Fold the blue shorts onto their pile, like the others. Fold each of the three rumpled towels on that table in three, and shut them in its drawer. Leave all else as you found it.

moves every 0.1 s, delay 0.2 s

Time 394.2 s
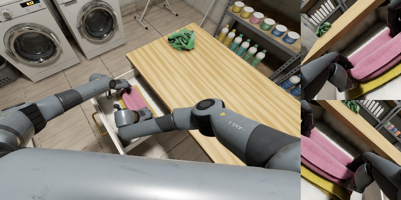C562 R490694321499600499582502557031t517522623i526569624m506569624r485569621e544599286 L461693364499600499417498444031t517476624i526428624m506428624r485430621e409598283 E505562

R499501499t500496500i501507500m500507500r500505500 L499501499t500505500i501493500m500493500r500495500
R499501499t500497501m500506501 L499501499
R499501499t500495500i501507500m500508500r500505500 L499502499t500505500i501494500m500493500r500495500
R499500499t500497500m500506500 L499501499t500504500i500495500
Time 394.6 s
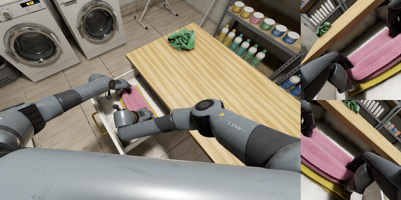C562 R490694320499600499582502557039t517519623i526575624m506575624r485574621e544599286 L460693364499600499417499444042t517480624i526422624m506422624r485426621e409598283 E505562

R499500499t500496500i501507500m500508500r500505500 L499501498t500505500i501494500m500494501r500495500
R499501499 L499501499t500504500m500495501
R499501499t500495500i501507500m500507500r500505500 L499501499t500505500i501495500m500494501r500495500
R499501499m500504500 L499501499t500504500i500496500m500495500
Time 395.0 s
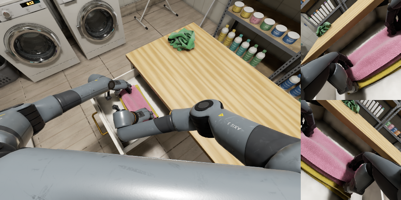C562 R489694320499600499582502557051t517515624i527581624m506583624r485579621e543599285 L460694363499600499417499444053t517485624i527416624m506416624r485421621e408598283 E505562

R498501499t500495500i501506500m500506500r500505500 L499502499t500505500i501495500m500494500r500495500
Rt500496500 L499501499t500504500i500495500m500495500
R499500499t500495500i501506500m500506500r500505500 L499501499t500505500i501495500m500494500r500495500
R499501499 L499501499
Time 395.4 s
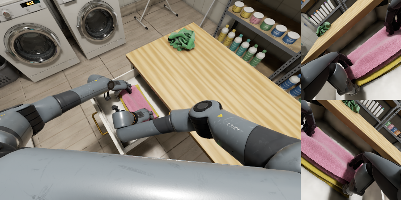C562 R488695320499600499582502557062t517510624i527588624m506589624r484584621e542600285 L459694363499600499417499444062t517490624i527412624m506411624r484416621e408598282 E505562

R498501499m500502501 L499501499m500497500r500498500
Ri500501500 L499501500i500499500m500499500
Ri500499500m500498501 L499501500i500501500m500501500
Ri500498500m500497500 Li500502500
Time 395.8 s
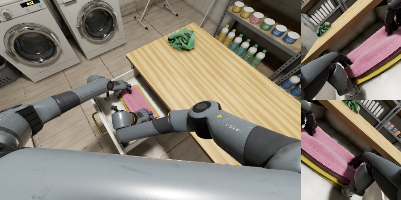C562 R488695319499600499582502557070t516506624i528592624m506593624r484588621e542600285 L459694363499600499417499444070t517494624i528408624m506408624r484412621e407598282 E505562

Ri500497501m500497500 Li500503500m500502501
Rm500497500 Lm500503501
Ri500497501m500497500 Li500503500
R500499500m500497500 L499499500i500503500m500503500
R500497500m500497499e503503498 L500498500500499500500i500503500
R501495501501500499500i500498499e504504496 L500496500m500502500
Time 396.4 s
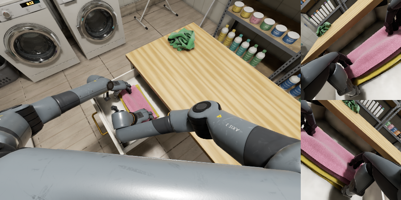C562 R488695319499600499582501557068t516506624i527590625m506590625r484588621e541600285 L458694363499600500417499444068t516495624i528410624m506410625r484412621e407598282 E505562

R501494501m500498500e504504497 L500494501i500502501m500502500
R500493501i500500499e504503498 L501493500i500502501
R500492501i500501500m500501500e504503498 L501492500500500499500i500501500
R500492500501501500500m500501500e503502498 L501491499i500499500m500499500
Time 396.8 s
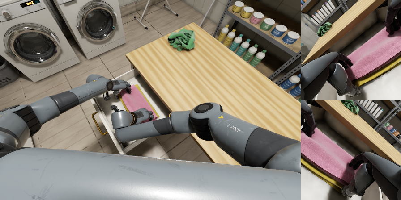C562 R488693319500600500582500557065t516506624i527587625m506587624r484588621e543601284 L458692363499600500418499443066t516495624i527412624m506412625r484412621e406598281 E505562

R498492500e501502498 L500491498m500499500
R496493499e500501499 L499492497i500499500
R494493498e497500499 L498493496
R493496497e494500499 L496496495
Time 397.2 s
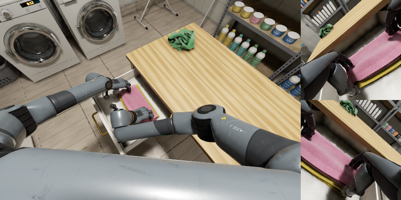C562 R488689320500600501583500556066t516506624i527588625m506588624r484588621e544602283 L459689362500600500418500443066t516495624i527412625m506412625r484412621e404596280 E505562

R493499496 L495499495
R493501496 L495501495
R493502496 L494502495
R494504496 L494505496
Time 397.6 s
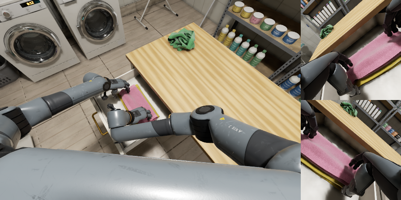C562 R485688318500600501583500556066t516506624i527588625m506588624r484588621e543602282 L457687360500600500418500443066t516495624i527412625m506412625r484412621e401595278 E505562

R495506496 L494506497
R495507496 L495507497
R496507497 L496507496
R496506497 L496506496
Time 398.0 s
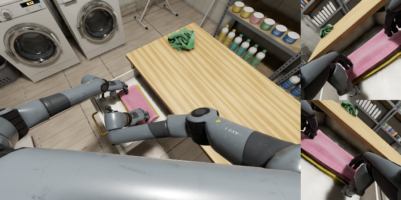C562 R482689317500600501583500556066t516506624i527588625m506588624r484588621e539603280 L455689359500600500418500443066t516495624i527412625m506412625r484412621e400595277 E505562

R496505497 L496505497
R497503498 L496504498
R498502498 L498503498
hold
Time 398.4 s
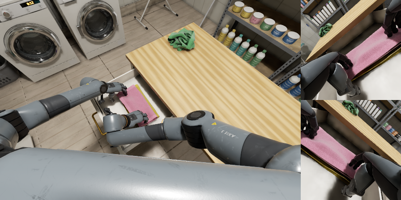C562 R480692316500600501583500556066t516506624i527588625m506588624r484588621e536603278 L453691357500600500418500443066t516495624i527412625m506412625r484412621e400596276 E505562

hold
hold
R499501500498500501500t500502500i500499500r500495500 L499501499499500502500r500503500
R499501500497500503500t501507500i500496500m500498500r501494500 L498501499498500504500t501495500i500504500m500502500r500505500
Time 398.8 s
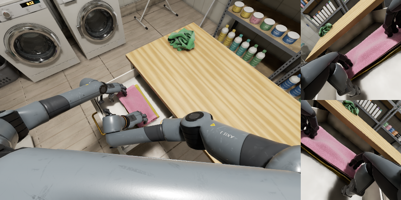C562 R480693315500600501583500556066t516506624i527588625m506588625r484588621e536604278 L452692357500600500418500443066t516495624i527412625m506411625r484412621e400596276 E505562

R499500500497500504500t500504500i500495500m500495500r500496500 L498501499497501504500t500499500i500502500r500502500
R499500499497500504500t500507500m500497500r500496500 L499501499497501504500t500496500i500505500m500505500r500505500
R499501499498500503500t500501500i500498500r500498500 L499501499498500503500t500496500i500505500m500505500
R499501499498499502500t500504500i500495500m500495500r500495500 L499501499498500503500t500497500m500505500r500505500
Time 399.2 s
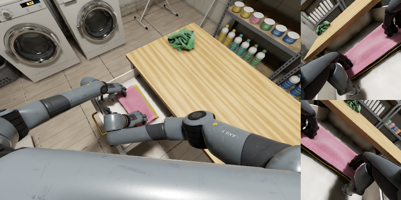C562 R479693315496600497583505556058t517510624i527585625m506585625r484583621e537604279 L451692356496600497417495444063t517492624i527413625m506413624r484415621e400596277 E505562

R498500499498499502500t500503500 L498501498498500503500t500496500i500505500m500505500r500504500
R498500499499500502500t500504500i500495500m500495500r500495500 L498501499498500502500t500496500i500505500m500505500r500505500
R499501499499501503500t500504500i500495500m500495500 L498502499498500502500i500505500m500505500
R499501499498500503500t500504500i500495500m500495500r500495500 L498502499498500503500t500496500i500505500m500505500r500505500
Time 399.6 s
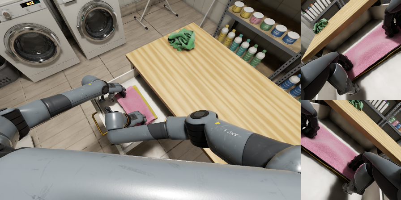C562 R479693314493600494582509556050t517514624i527581625m506581625r485579621e539604279 L451692356492600495418490444054t517488624i527418625m506418624r485421621e400595278 E505562

R499501499498500502500i500495500m500495500 Lt500496500i500505500m500505500
R498500499499500502500t500504500i500495500m500495500r500495500 L498501499499500502500t500496500i500505500m500505500r500505500
R498500499499500502500t500504500i500495500m500495500 L498501498498500502500t500496500i500505500m500505500
R498501499498500502500t500504500i500495500m500495500r500496500 L498502499498500502500t500496500i500505500m500504500r500505500
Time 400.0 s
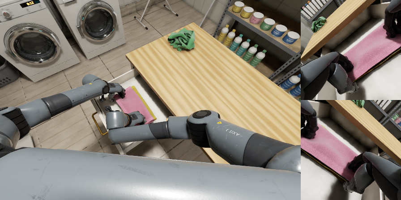C562 R478693314489599492582513556041t517518624i526576625m506576625r485574621e540604279 L450692356489599493418487444044t517484624i526423625m506423624r485426621e401595278 E505562

Rt500504500i500495500m500495500 L498502499498500502500t500495500i500505500m500504500
R499501499499500502500t500504500i500495500m500495500r500496500 L497501499499500502500t500495500i500505500m500504501r500505500
R498500499499500502500t500504500i500495500m500495500r500497500 L497501499499500502500t500495500i500505500m500504501
R498500499499500502500t500502500i500498500m500499500r500497500 L498502498498500502500t500495500i500505500m500504500r500502500
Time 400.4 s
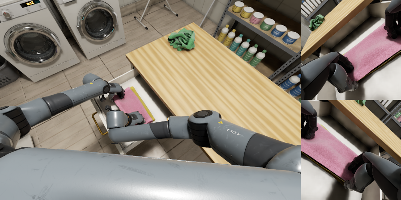C562 R477693313487599490581516556031t517523624i526570625m506570625r485569621e541604280 L450692355486599490418483445034t517479624i526428625m506428624r485431621e401595279 E505562

R499500500499500501500t501510498i500494499m500497499r500495500 L499501499499500502500t500493498i500504499m500502499r500503500
R500501500t501518495i499490497m500495498r500495500 L499501500t501483495i499509497m500505498r500504500
Rt501518495i499489497m500494498 Lt502477492i499512496m500506498
Rt501510497i499493498m500496499r500497500 Lt501484495i499509498
